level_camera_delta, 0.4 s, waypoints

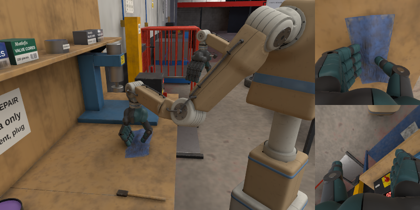R 299 368 1434, 0 100 0, -78 0 -63, 156, tips 0 -96 181, 43 93 184, 14 93 184, -14 93 184, -43 93 184. L -115 568 944, -3 100 2, 99 3 -12, 42, tips 0 36 179, 43 -32 184, 14 -32 184, -14 -32 184, -43 -32 184. Camera 596, 0 38 93, 100 1 0

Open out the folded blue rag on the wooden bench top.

R500500500 L505503499500499502490t500494500i500504500m500504500r500504500l500504500
